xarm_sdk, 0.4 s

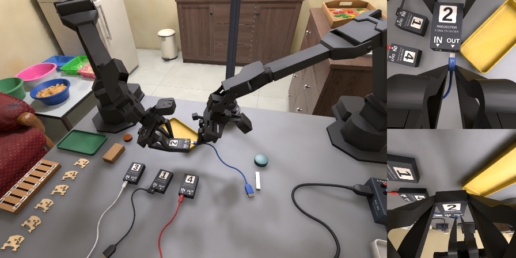R 246 -161 76, -4 54 -84, -100 -8 -1, 44. L 224 -66 79, 10 -40 -91, -99 -13 -5, 10. Camera 673 42 563, -71 -20 -68, -21 97 -7
right.set_servo_cartesian([245.9, -160.8, 75.6, -179.6, 32.9, -84.9])
right.set_gripper_position(568)
left.set_servo_cartesian([223.8, -66.4, 79.0, -176.7, -24.0, -83.9])
left.set_gripper_position(124)

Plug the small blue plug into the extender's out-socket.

right.set_servo_cartesian([245.8, -161.0, 75.6, -179.6, 32.9, -85.0])
right.set_gripper_position(514)
left.set_servo_cartesian([224.4, -67.9, 77.9, -176.6, -23.5, -84.2])
left.set_gripper_position(70)
